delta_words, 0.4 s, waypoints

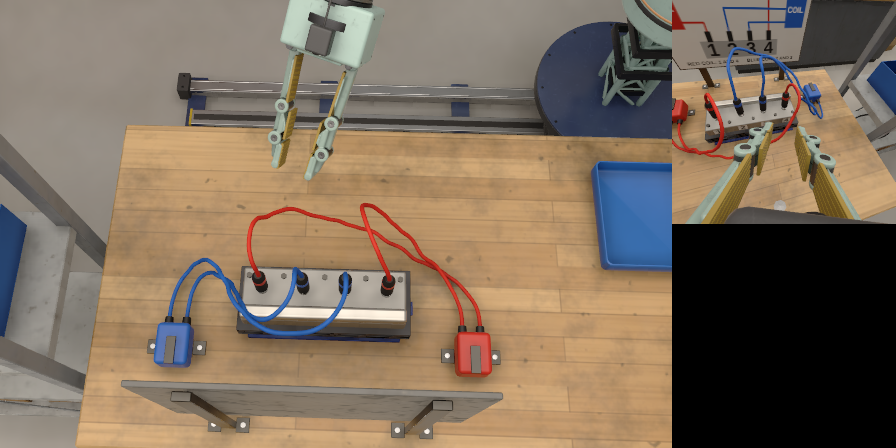R -64 949 473, -27 70 -66, -93 -1 38, 40. Camera 1184, -1 93 36, 100 1 0

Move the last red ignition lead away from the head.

R right 2 up 1 away 4 tipaway 1 tipright 1
